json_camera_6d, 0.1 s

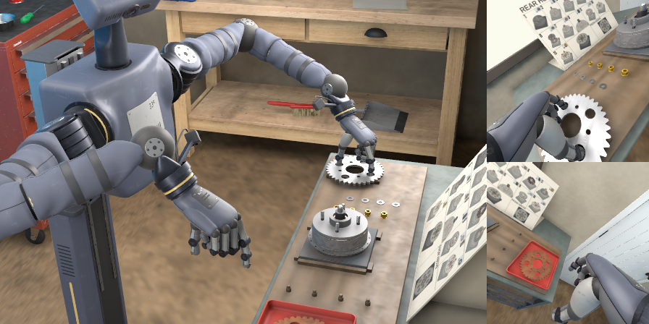R -39 159 1229, 4 88 48, 91 17 -39, 56, tips 15 -1 125, 15 95 126, 6 44 74, -10 40 65, -22 39 59. L 297 16 1903, -9 94 33, -79 -27 56, 55, tips 15 1 124, 15 -95 125, 6 -44 75, -10 -40 66, -21 -39 59. Base. Camera 1826, -4 -88 -48
{"right": {"position": [-0.039, 0.159, 1.229], "rotation": [0.419, -0.447, 0.791, 0.907, 0.167, -0.386], "gripper": 0.056, "thumb": [0.015, -0.001, 0.125], "index": [0.015, 0.095, 0.126], "middle": [0.006, 0.044, 0.074], "ring": [-0.010, 0.040, 0.065], "little": [-0.022, 0.039, 0.059]}, "left": {"position": [0.297, 0.016, 1.903], "rotation": [-0.611, 0.210, -0.763, -0.787, -0.266, 0.557], "gripper": 0.055, "thumb": [0.015, 0.001, 0.124], "index": [0.015, -0.095, 0.125], "middle": [0.006, -0.044, 0.075], "ring": [-0.010, -0.040, 0.066], "little": [-0.021, -0.039, 0.059]}, "base": [0.000, 0.000, 0.000]}

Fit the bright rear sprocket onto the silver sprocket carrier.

{"right": {"position": [-0.039, 0.159, 1.229], "rotation": [0.419, -0.447, 0.791, 0.907, 0.167, -0.386], "gripper": 0.056, "thumb": [0.015, -0.001, 0.125], "index": [0.015, 0.096, 0.126], "middle": [0.006, 0.044, 0.073], "ring": [-0.010, 0.040, 0.066], "little": [-0.021, 0.038, 0.059]}, "left": {"position": [0.297, 0.016, 1.903], "rotation": [-0.611, 0.210, -0.764, -0.787, -0.266, 0.556], "gripper": 0.048, "thumb": [0.014, -0.007, 0.124], "index": [0.015, -0.086, 0.125], "middle": [0.006, -0.043, 0.074], "ring": [-0.010, -0.040, 0.067], "little": [-0.021, -0.039, 0.059]}, "base": [0.000, 0.000, 0.000]}
